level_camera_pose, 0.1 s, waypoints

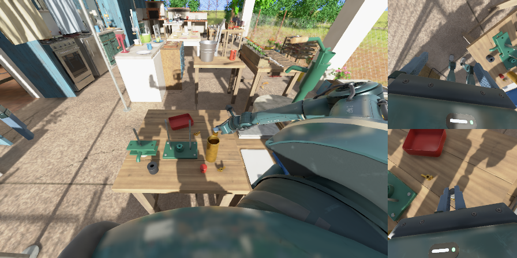R 133 513 549, -50 70 51, 71 0 70, 12. L -485 243 201, 0 100 0, 82 0 58, 110. Base. Head -35 43. Camera 573, 0 69 73, 100 0 0
R533628387450570551571500570012 L379561300500600500582500558110 B500500500 E500500

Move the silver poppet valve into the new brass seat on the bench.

R533631387451570551572500569000 E503499
